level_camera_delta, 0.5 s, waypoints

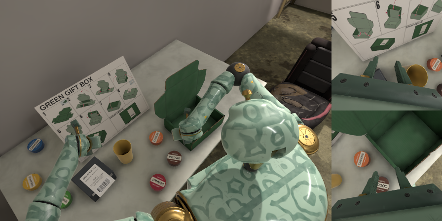R 65 801 480, -8 91 41, 98 -1 21, 45. L -331 769 427, -11 84 53, 98 0 19, 45. Base. Camera 1835, -1 79 62, 100 1 0

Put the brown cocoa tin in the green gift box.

R501500500500500500500 L501500500 B499525485
